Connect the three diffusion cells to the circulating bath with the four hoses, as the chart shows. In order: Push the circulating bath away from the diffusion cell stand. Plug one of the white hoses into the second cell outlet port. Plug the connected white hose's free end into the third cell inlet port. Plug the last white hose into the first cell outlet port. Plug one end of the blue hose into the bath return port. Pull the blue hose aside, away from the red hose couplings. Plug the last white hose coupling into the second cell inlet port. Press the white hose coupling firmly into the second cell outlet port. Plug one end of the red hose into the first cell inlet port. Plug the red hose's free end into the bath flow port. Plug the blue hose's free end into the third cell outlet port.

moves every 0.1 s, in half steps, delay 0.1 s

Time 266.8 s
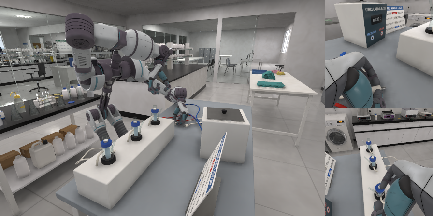C519 R500559480541587473419521444019t525531633i526586635m509555592e411481453 L522626522458586471443500582004t524461633i527429637m509444579e522614670

Lt500493498i501507496
Lt500495498i501506497
L500500500t500498499i500502499
L500498500t500501500i500499500
hold
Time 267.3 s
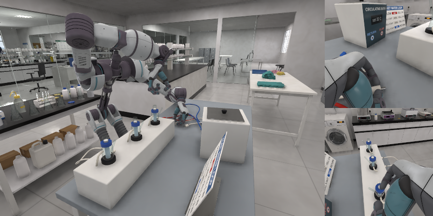C519 R500559480541587473419521444019t525531633i526586635m509555592e411481453 L522626522458586471443500582004t524461634i527429637m509444579e522614670

Lt500501500i500499500
Lt500502500i500499500
Lt500504500i499497500
Lt500506500i499492499m500501504
Lt500507501i499489499m500500507
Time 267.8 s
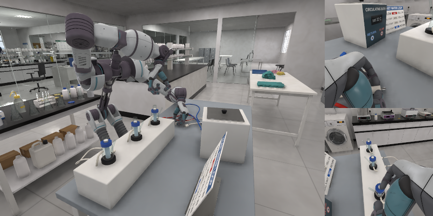C519 R500559480541587473419521444019t525531633i526586635m509555592e411481453 L522625522458586471443500582008t524464633i527426637m509444579e522614670

Lt500504500i499492499m500500507
Lt500501500m500500508
L500500500500502500500t500498499m500500506
L504502501500508500500m500501506
L507504505500514500500t500498500
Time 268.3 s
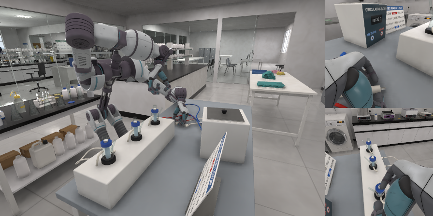C519 R500559480541587473419521444019t525531633i526586635m509555592e411481453 L522625522458586472444500583016t524468633i526417636m509445590e522613670

L509506506500516500500
L505508504
L502510501502504501500
L500510500
L500500500500500500500
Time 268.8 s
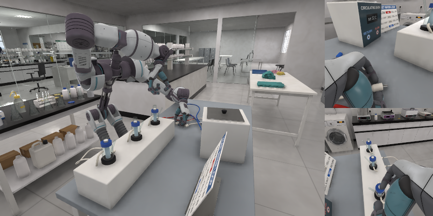C519 R500559480541587473419521444019t525531633i526586635m509555592e411481453 L523627523456586476452500588014t524466633i526417635m509446593e524612670

hold
hold
hold
hold
hold
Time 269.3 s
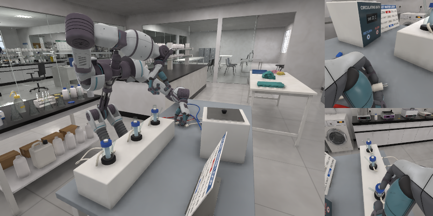C519 R500559480541587473419521444019t525531633i526586635m509555592e411481453 L523627523456586476452500588014t524466633i526417635m509446593e524612670

Li500501500
Lt500497500i501505500
Lt500496500
Lt500496500i501505500
Li501505500
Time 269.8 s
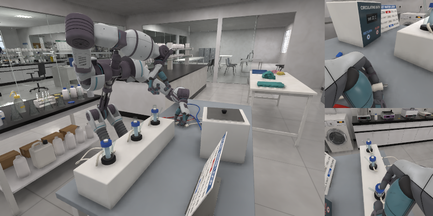C519 R500559480541587473419521444019t525531633i526586635m509555592e411481453 L523627523456586476452500588009t524463633i526421635m509446593e524612670

Lt500498500i500505500
Lt500498500i500505500
Lt500497500i499500500
Lt500498498i501504498m500500499
Lt501493497i502508496m500500496
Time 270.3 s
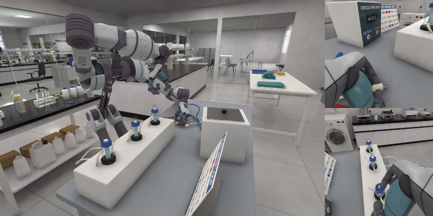C519 R500559480541587473419521444019t525531633i526586635m509555592e411481453 L523627523456586476452500588005t524461634i527426636m509446593e524612670

Lt501489495i502512494
Lt501490496i502510495m500500496
L500502500t501493497i501507497m500500496
Lt501496498i501505498m500500496
Lm500500496
